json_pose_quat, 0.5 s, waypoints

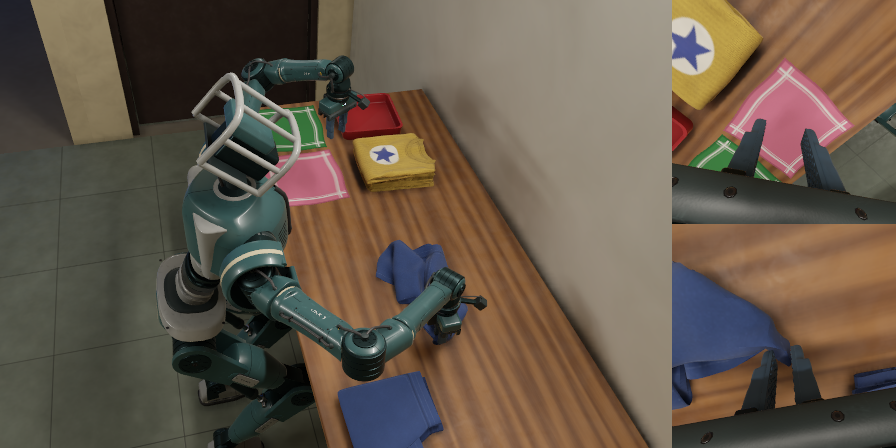R 478 -333 53, 7 0 -100, -2 -100 0, 16. L 368 308 231, 0 1 -100, -87 -50 -1, 38. Base. Camera -81 -1158 1384, 21 67 -71, 97 -26 5
{"right": {"position": [0.478, -0.333, 0.053], "rotation": [0.001, -0.999, 0.013, -0.038], "gripper": 0.016}, "left": {"position": [0.368, 0.308, 0.231], "rotation": [0.004, -0.866, 0.499, 0.002], "gripper": 0.038}, "base": [0.000, 0.000, 0.000]}

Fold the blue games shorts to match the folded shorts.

{"right": {"position": [0.474, -0.322, 0.082], "rotation": [0.001, -0.999, 0.048, -0.024], "gripper": 0.030}}
